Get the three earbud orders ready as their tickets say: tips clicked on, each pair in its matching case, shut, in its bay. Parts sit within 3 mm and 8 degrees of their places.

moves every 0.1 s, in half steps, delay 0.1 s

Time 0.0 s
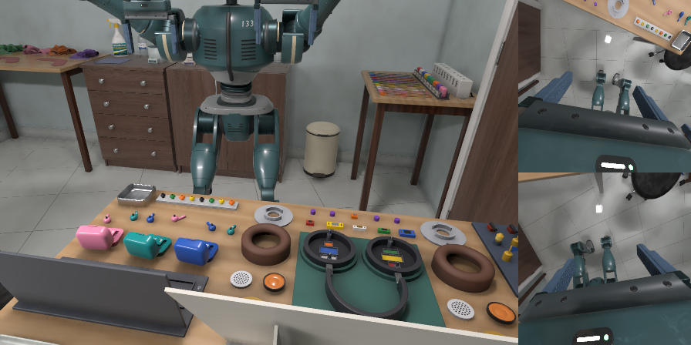C528 R429542501500600500400500504110e368498543 L516531467500600501400500504110e562489525

hold
B502501500
B507505498
B514510497
B521515495
B528520494
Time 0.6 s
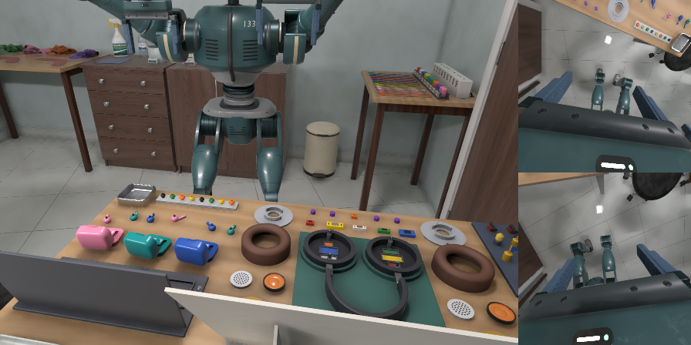C528 R432542495500600500400500505110e371498538 L519531462500600500400500505110e565489519

B534524492
B539528491
B543530491
B546532490
B549534489
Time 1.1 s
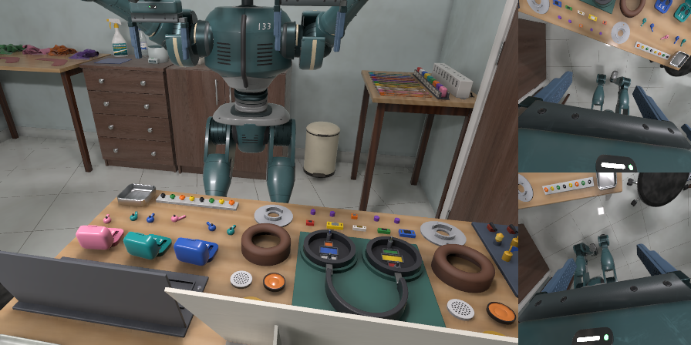C528 R443542474500600500400500508110e383498519 L529531437500600500400500508110e577489493

B550536488
B551536489
B551535489
B549534489
B546533489
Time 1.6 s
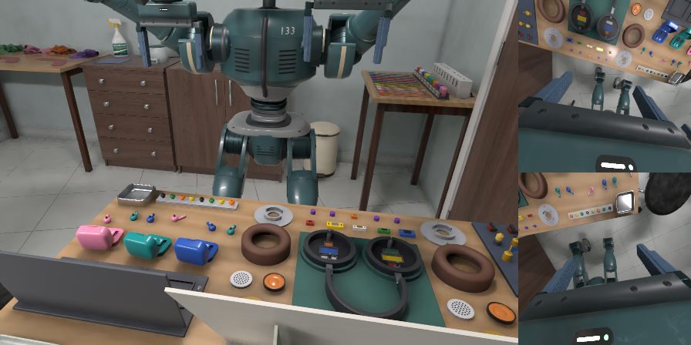C528 R457542444500600500401500513110e398498494 L541531403500600501401500513110e590489460

B543530490
B539527491
B533524493
B527520494
B521515495
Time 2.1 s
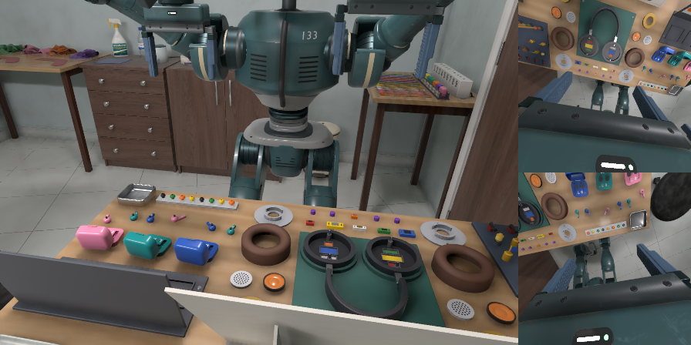C528 R465542425500600500401500516110e408498476 L548531382500600501401500516110e599489435

B515510497
B508505498
hold
hold
hold
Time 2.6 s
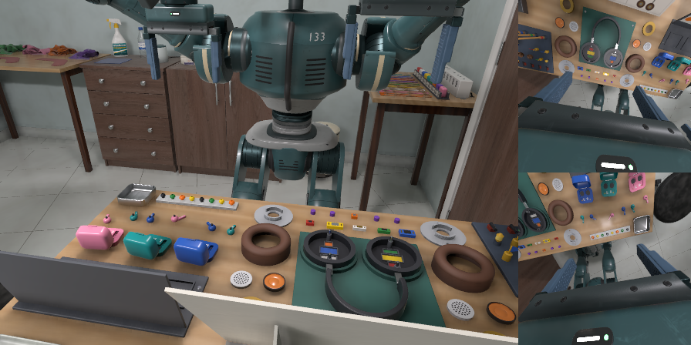C528 R466542423500600500401500517110e410498472 L548531379500600501401500516110e601489430

hold
hold
E492502
E468509
E435519
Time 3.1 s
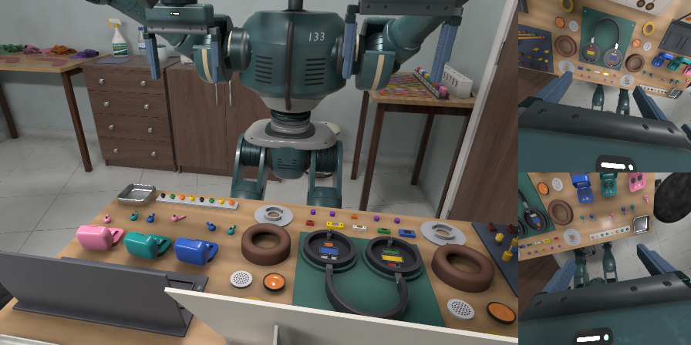C528 R466542423500600500401500517110e410498472 L548531379500600500401500516110e601489430

E407527
E393531
E399529
E424522
hold
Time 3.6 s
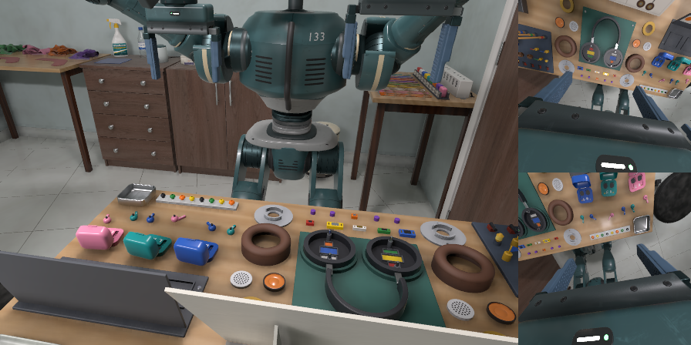C528 R466542423500600500401500517110e410498472 L548531379500600500401500516110e601489430

hold
hold
hold
hold
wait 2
R488534486500500500460
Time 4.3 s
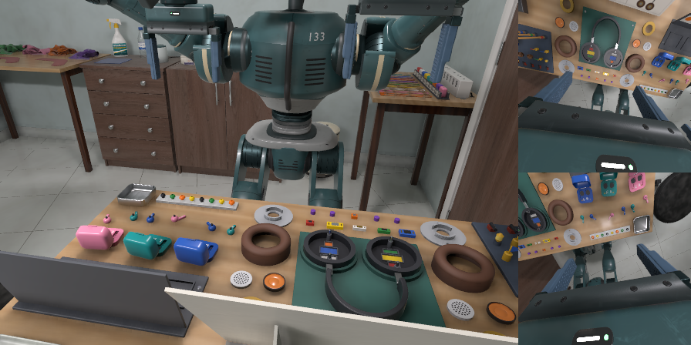C528 R466542423500600500401500517110e410498472 L548531379500600501401500516110e601489430

R476568473500500500460
R473582468500500500460
R473580468500500500460e489530488
R474578469500500500463e492528488
R475574471e494528487
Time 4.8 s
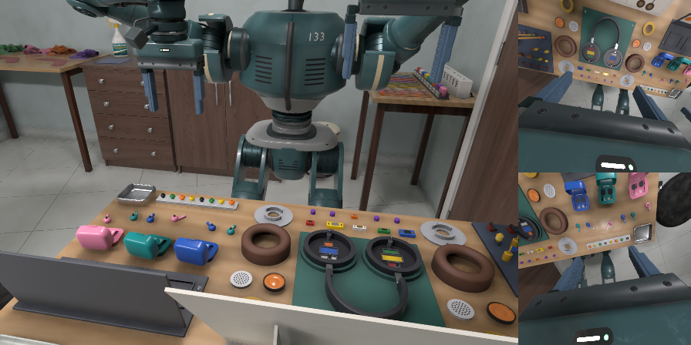C528 R459563415500600501401500517069e407507468 L548531379500600500401500516110e601489430

R485546481498500501500e494518492
R495514493
hold
hold
R497538521500530500472
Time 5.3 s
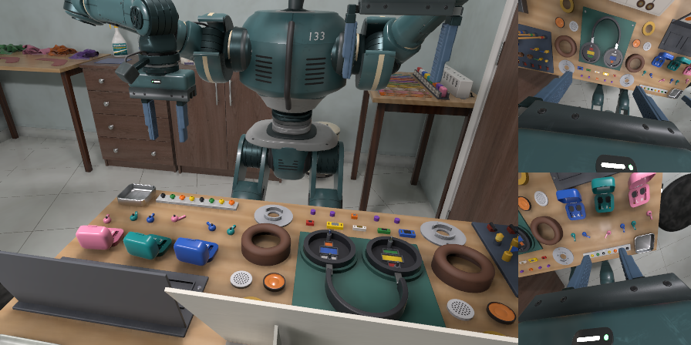C528 R457569412500600500401500517050e406509467 L548531379500600500401500516110e601489430

R493578543500558500500
R493594553500568500500
R494592552500568500500e479526519
R493592551498570501500e482526517
R493592551498570501500e479544515
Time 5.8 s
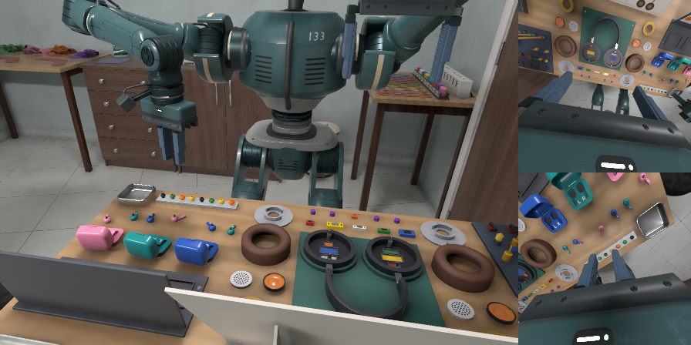C528 R456590424500600500424500565022e401517472 L548531379500600501401500516110e601489430

R493592551499568498500e477556516
R494584548499564498500e480556516
R497552531500540500500e486536512
R500516510500514500500
hold
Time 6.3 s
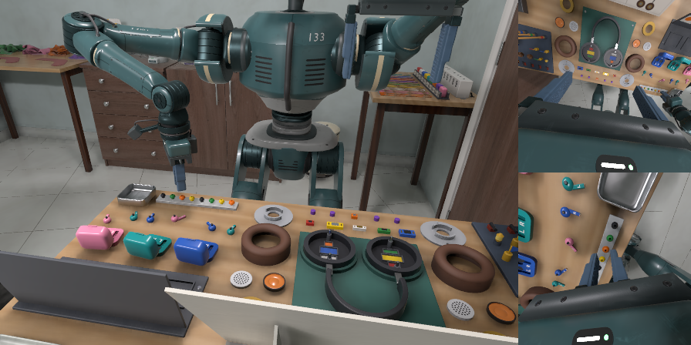C528 R455609436500600500465500594022e397528475 L548531379500600500401500516110e601490430

hold
hold
hold
R500526500
R500550500
R501548502e503530486
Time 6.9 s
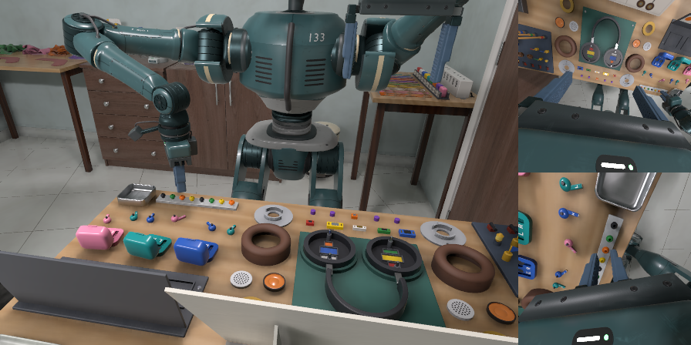C528 R455613436500600500465500594022e397530473 L548531379500600500401500516110e601489430

R501530502e498528497
R500514500e498518501
Re502506499
hold
hold
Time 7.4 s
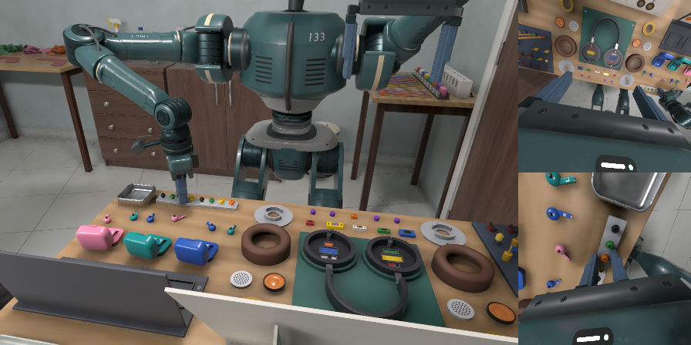C528 R455618436500600500465500594022e397533473 L548531379500600500401500516110e601489430

R500500500
R500498500
R500496500
hold
hold
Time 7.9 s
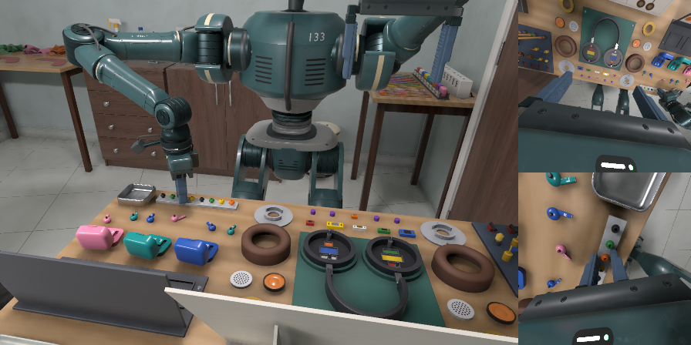C528 R455617436500600500465500594022e397533473 L548531379500600501401500516110e601489430

hold
R500500500501500502500
R500500500504500502500
hold
hold
hold
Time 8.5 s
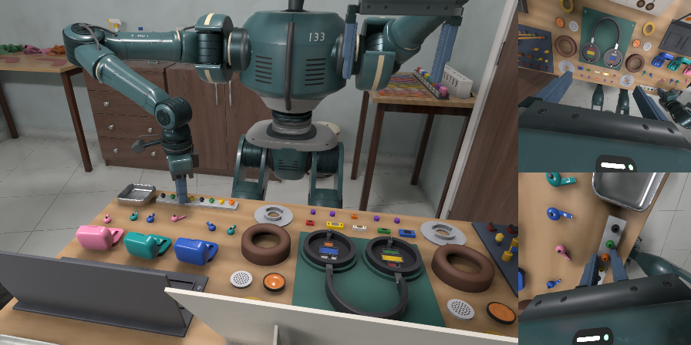C528 R455617436499600502465498594022e397533472 L548531379500600500401500516110e601489430

R500500500500500500490
hold
hold
hold
R500488500500500500494
R500468500500500500494
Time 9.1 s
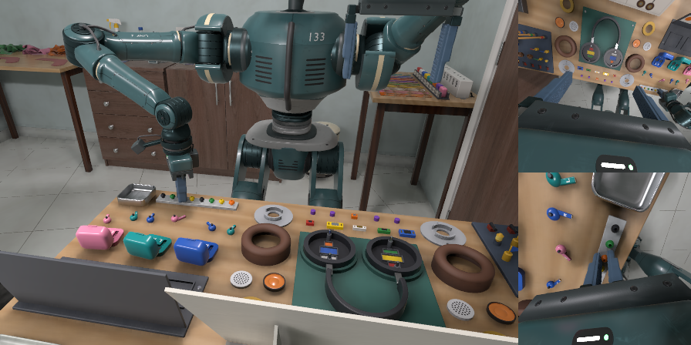C528 R455617436499600502465498594011e397533472 L548531379500600501401500516110e601489430

R501460502500500500494
R500476500
R499490498
R500498500
hold
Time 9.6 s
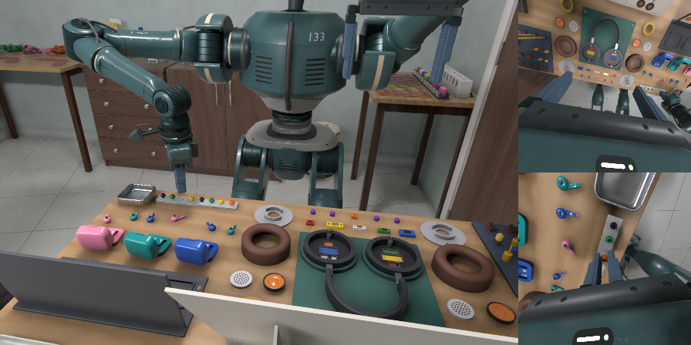C528 R455611436499600502465498594013e397530474 L548531379500600501401500516110e601489430

hold
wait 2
R476496483499464498500
R454490464499428498500
R443488456499416498500
R443490456499414498500e496492515
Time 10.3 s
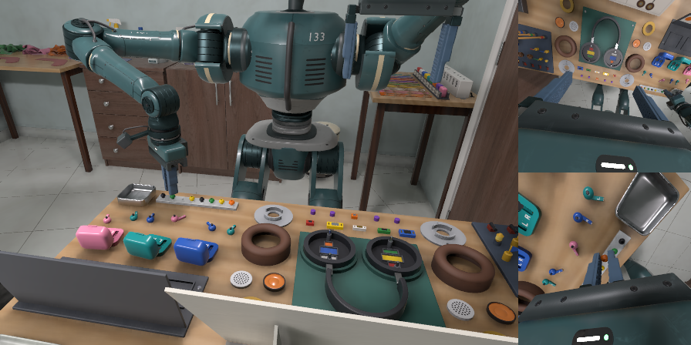C528 R445609428500600500424500565013e395531478 L548531379500600500401500516110e601489430

R445490458500414500500
R446492457500414500500
R446492457500412500500
R449492460500418500500
R467496477498450501500
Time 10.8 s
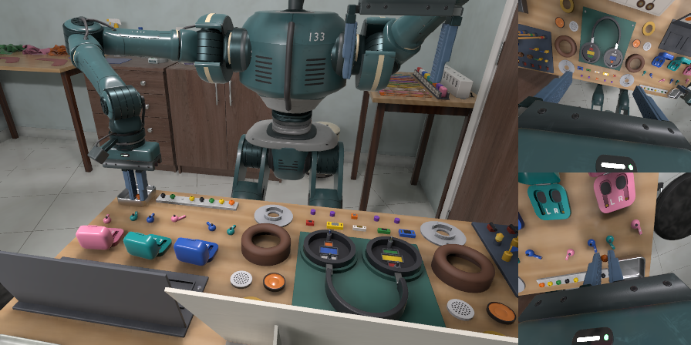C528 R432607418501600500400501499013e394530479 L548531379500600500401500516110e601489430

R490500492498482501500
R500500500
hold
hold
hold
R501528502
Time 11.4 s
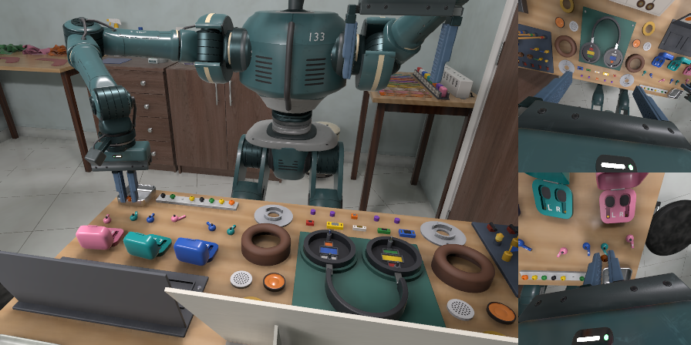C528 R431607417500600499400500491013e394530479 L548531379500600500401500516110e601489430

R501554502503498501500e504508485
R500546500
R499524498
R500510500
hold
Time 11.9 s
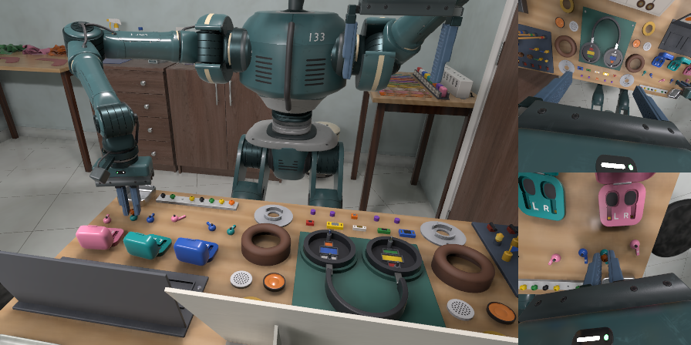C528 R431616417500600501401500490013e395532476 L548531379500600500401500516110e601489430

hold
R500496500
R500492500
R501492502
hold
R500504500
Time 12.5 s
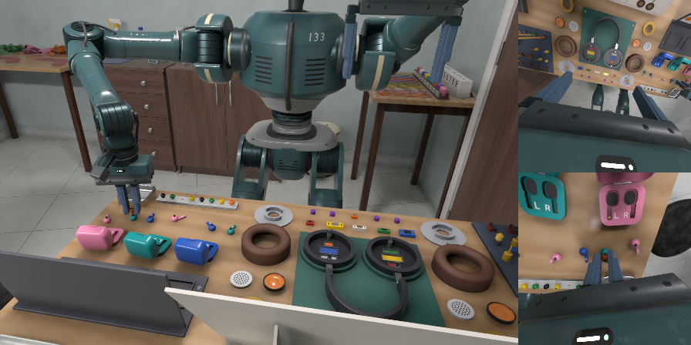C528 R431615417500600501401500490013e395532477 L548531379500600501401500516110e601489430

R502510499
hold
R500502500
hold
hold
R500494500
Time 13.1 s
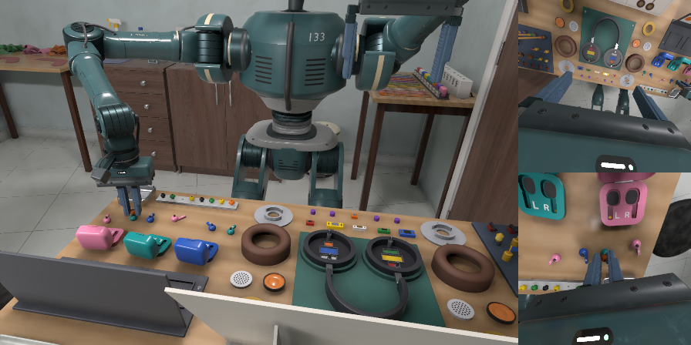C528 R431616417500600501401500490013e395533476 L548531379500600500401500516110e601489430

R500490500
R498492501
R497500499
R497506499
R500510500
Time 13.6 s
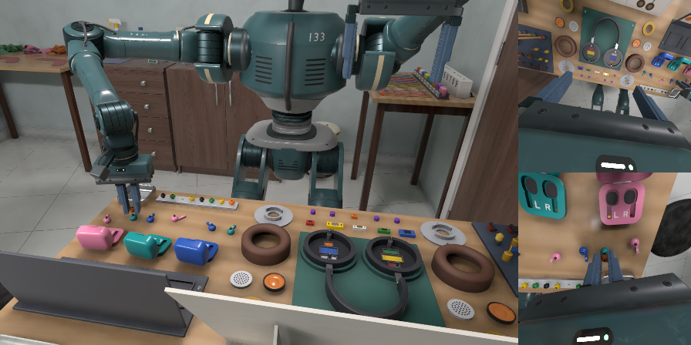C528 R431615417500600501401500490013e395532477 L548531379500600501401500516110e601489430

hold
R500502500
hold
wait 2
R500496500
R500490500
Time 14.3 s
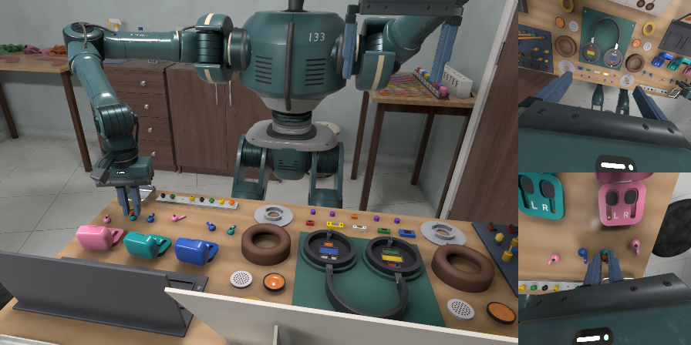C528 R431616417500600501401500490013e395533477 L548531379500600501401500516110e601489430

R502492499
R503498498
R503506498
R502510499
hold
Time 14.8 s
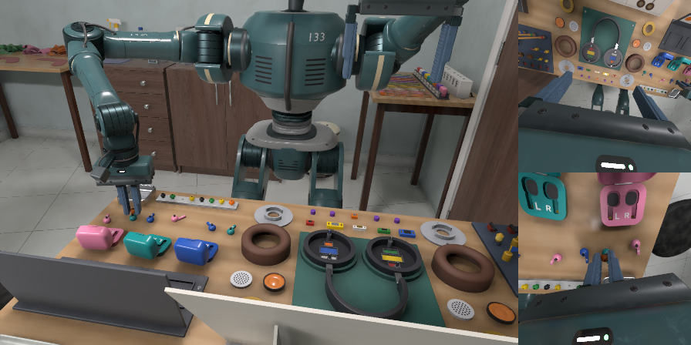C528 R431616417500600501401500490013e395533476 L548531379500600501401500516110e601489430

R500502500
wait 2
R500496500
R500492500
R499492503
R498498504
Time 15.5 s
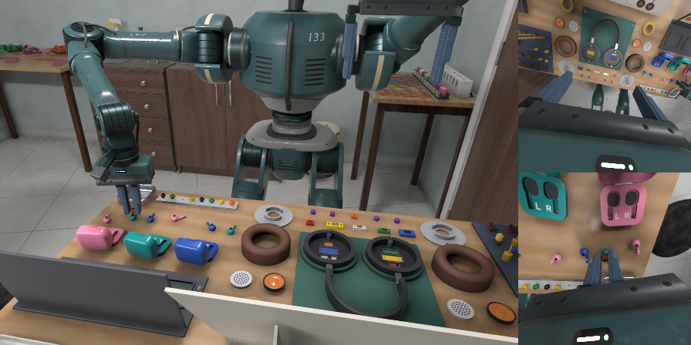C528 R431615417500600501401500490013e395532477 L548531379500600501401500516110e601489430

R498506504
R498510501
R500508500
hold
hold
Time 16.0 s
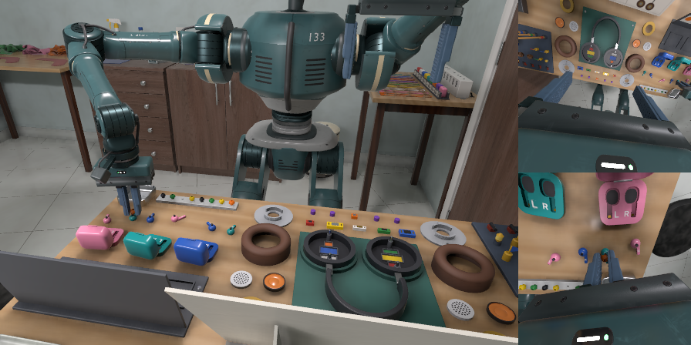C528 R431616417500600501401500490013e395533477 L548531379500600500401500516110e601489430

R500494500
R500490500
R498492497
R497498495
R499506496
R502510499
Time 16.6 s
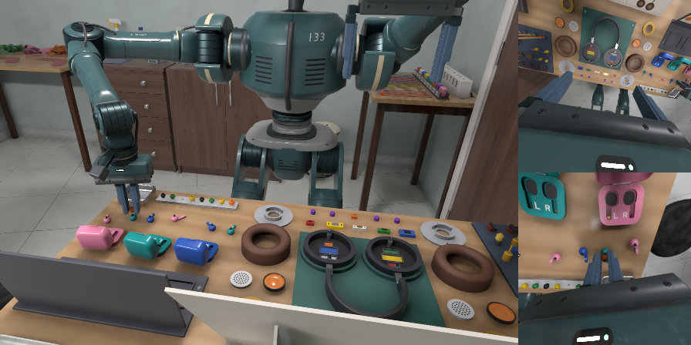C528 R431615417500600501401500490013e395533477 L548531379500600501401500516110e601489430

R500508500
hold
hold
hold
R500508500
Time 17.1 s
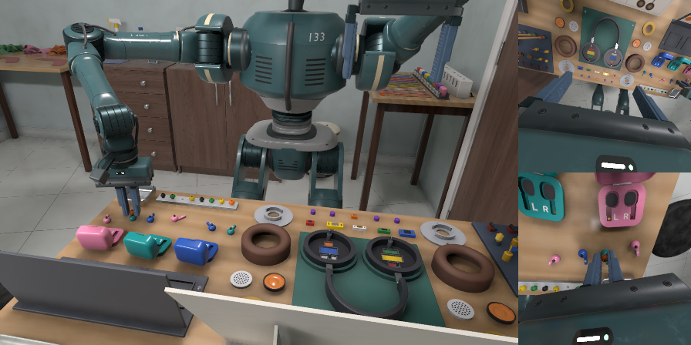C528 R430616417500600501401500490013e395533476 L548531379500600501401500516110e601489430

R500514500
R500520500
R499524503500500500500
R498526504
R496520505
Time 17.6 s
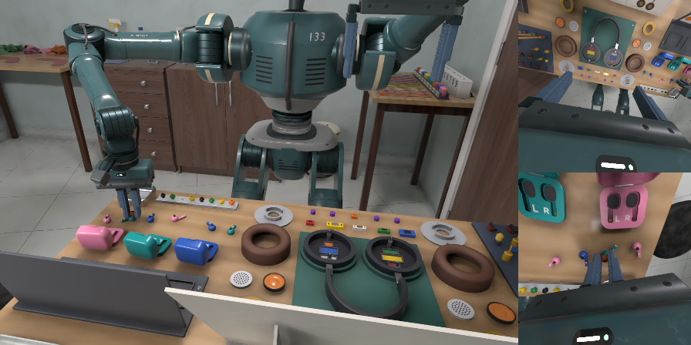C528 R431617416500600499401500490012e395533476 L548531379500600500401500516110e601489430

R496502505
R496480505e497488509
R499452503e498476511
R501436502
R500456500
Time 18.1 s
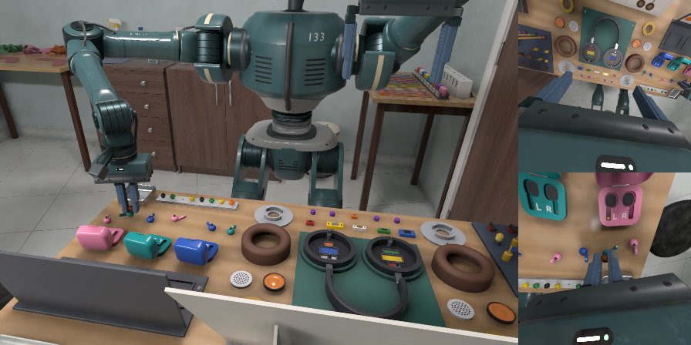C528 R431610417500600500401500490012e395530478 L548531379500600501401500516110e601489430

R500484500
hold
hold
R500516500
R500532500
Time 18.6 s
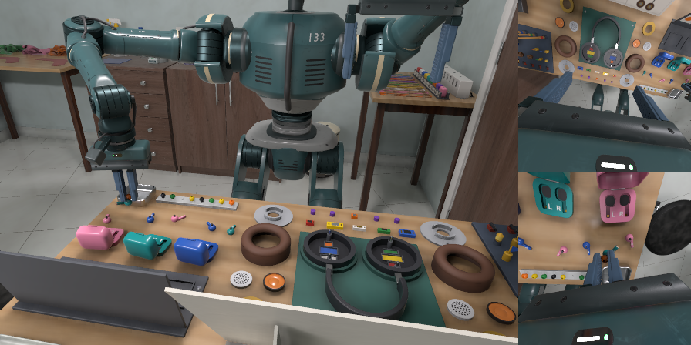C528 R431608417500600500401500490012e395530479 L548531379500600500401500516110e601489430

R499536498
R499534498
R500524500
R500516500
R500510500
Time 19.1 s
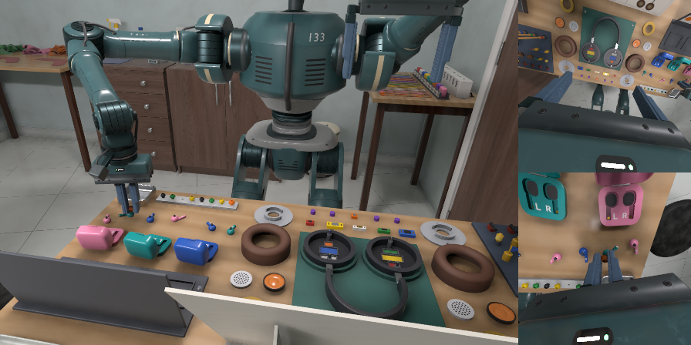C528 R430615417500600500401500490012e395532477 L548531379500600500401500516110e601489430

R500510500500500500517
hold
hold
hold
R500498500
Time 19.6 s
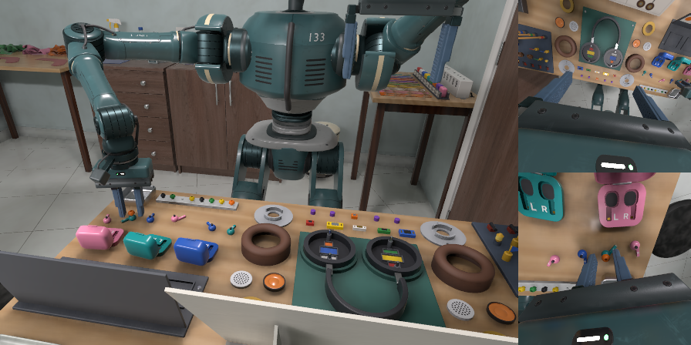C528 R430617417500600500401500490029e395533476 L548531379500600500401500516110e601489430

R500490500
R500478500
R500462500
R500454500
R500470500
